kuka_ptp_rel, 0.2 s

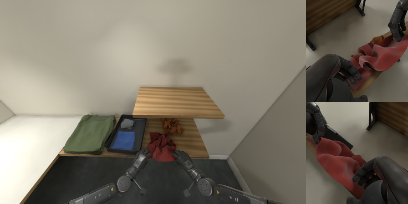R joints 20 48 -75 93 -88 -30 136, 414 -150 -2, 55 32 -77, 67 39 64, 32, tips 15 24 124, 21 70 125, 4 71 125, -13 65 122, -28 63 109. L joints 15 32 -67 91 -72 -28 108, 419 35 -1, 56 -31 -77, -66 39 -64, 31, tips 15 -23 124, 21 -69 125, 4 -70 126, -12 -67 122, -28 -90 109. Torso joints 399. Base. Head 0 35. Camera 78 -1 708, 82 0 -58, 0 -100 0

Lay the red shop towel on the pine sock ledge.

R: PTP_REL {A1 0.13, A2 -0.08, A3 0.04, A4 -0.03, A5 -0.37, A6 -0.13, A7 0.40}
R: GRIP(23.9)
R: SET_thumb({thumb_x 0.1, thumb_y 2.3, thumb_z 0.0})
R: SET_index({index_x 0.0, index_y -2.8, index_z 0.0})
R: SET_middle({middle_x -0.1, middle_y -2.8, middle_z 0.1})
R: SET_ring({ring_x -0.1, ring_y -3.8, ring_z -0.3})
R: SET_little({little_x -0.6, little_y -3.1, little_z 0.0})
L: PTP_REL {A1 -0.01, A2 -0.16, A3 0.17, A4 -0.03, A5 -0.58, A6 0.00, A7 0.45}
L: GRIP(23.4)
L: SET_thumb({thumb_x 0.1, thumb_y -2.3, thumb_z 0.0})
L: SET_index({index_x 0.0, index_y 2.3, index_z 0.0})
L: SET_middle({middle_x -0.1, middle_y 2.7, middle_z -0.3})
L: SET_ring({ring_x 0.0, ring_y 2.9, ring_z 0.1})
